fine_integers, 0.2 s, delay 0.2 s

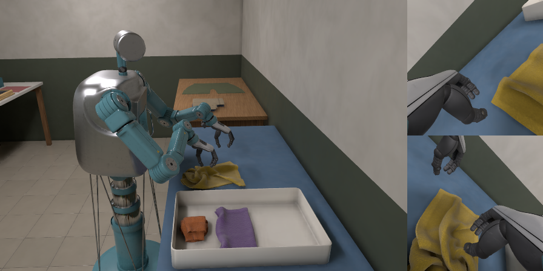R 415 -13 87, 3 0 -100, 100 1 3, 30, tips 15 25 124, 21 69 125, 4 70 125. L 514 177 103, 3 0 -100, -100 -2 -3, 35, tips 15 -22 124, 21 -72 125, 4 -72 125. Base. Camera 377 -1420 791, 2 93 -37, 100 -2 -2
41454,-1346,8736,22030,22141,302,2982,1503,2467,12391,2121,6945,12529,431,6954,12534,51442,17725,10275,-22336,21798,-379,3519,1535,-2171,12410,2107,-7181,12507,426,-7199,12517,0,0,0

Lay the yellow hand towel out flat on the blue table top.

50082,-4544,8226,21913,22553,27,3049,1514,2413,12396,2117,6963,12498,430,6982,12580,52963,16607,8100,-24447,19597,-56,3501,1547,-2242,12419,2104,-7137,12520,427,-7207,12513,2,3,1
